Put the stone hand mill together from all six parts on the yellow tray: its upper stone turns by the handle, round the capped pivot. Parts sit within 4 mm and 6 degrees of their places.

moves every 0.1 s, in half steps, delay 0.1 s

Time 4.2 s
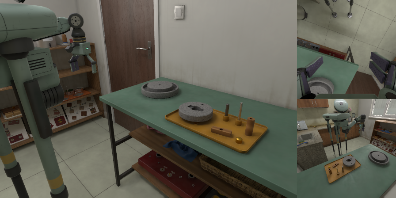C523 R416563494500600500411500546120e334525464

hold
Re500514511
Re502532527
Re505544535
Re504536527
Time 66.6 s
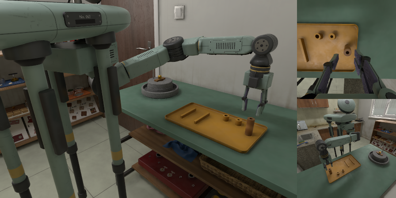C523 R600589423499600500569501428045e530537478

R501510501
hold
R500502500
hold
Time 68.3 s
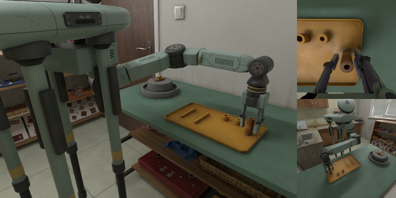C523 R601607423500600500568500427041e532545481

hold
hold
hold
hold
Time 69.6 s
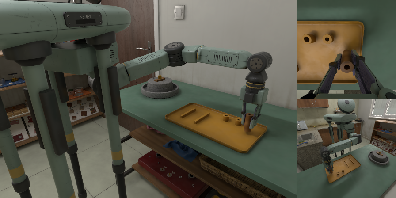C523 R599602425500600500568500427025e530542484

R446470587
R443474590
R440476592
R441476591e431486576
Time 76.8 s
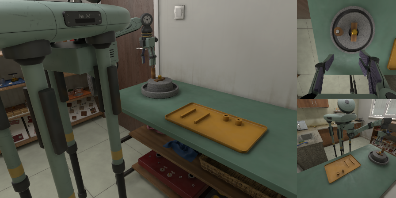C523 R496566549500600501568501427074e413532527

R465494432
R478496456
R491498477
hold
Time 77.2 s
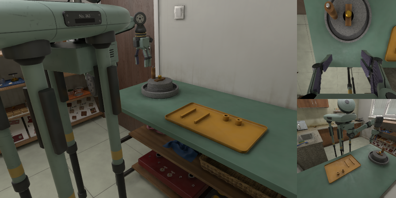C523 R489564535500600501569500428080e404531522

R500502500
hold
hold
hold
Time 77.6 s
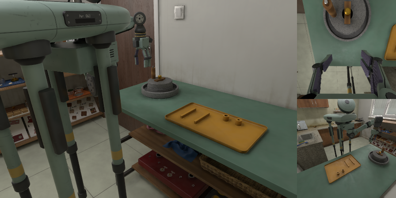C523 R488564534500600500569500427080e404531522

hold
hold
hold
hold
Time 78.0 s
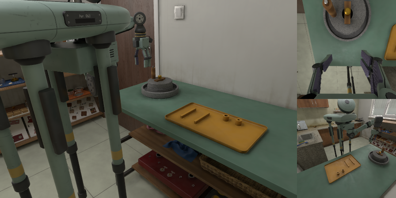C523 R488564534500600500569500427080e404531522

hold
hold
hold
hold
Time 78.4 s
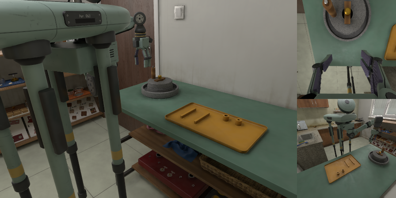C523 R488564534500600500569500427080e404531522

done
